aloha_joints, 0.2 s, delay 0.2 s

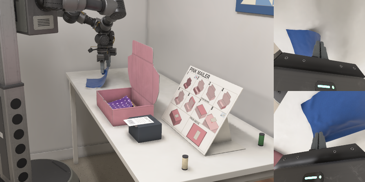R joints 83 10 -120 91 -59 -7 41, 482 -105 885, 0 0 -100, 77 64 0, 2. L joints 76 -21 -146 21 -52 39 13, 627 15 885, 0 0 -100, 64 -77 0, 2. Torso joints 867. Base. Camera -855 -1849 1412, 66 70 -29, 73 -69 1
[1.333, -0.374, -2.548, 0.375, -0.905, 0.676, 0.232, 0.02, 1.455, 0.179, -2.095, 1.590, -1.024, -0.125, 0.709, 0.01, 0.867, 0.000, 0.000, 0.000]

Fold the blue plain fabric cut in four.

[1.370, -0.260, -2.281, 0.570, -1.000, 0.411, 0.173, 0.00, 1.445, 0.152, -2.096, 1.604, -1.038, -0.148, 0.735, 0.02, 0.867, 0.000, 0.000, 0.000]
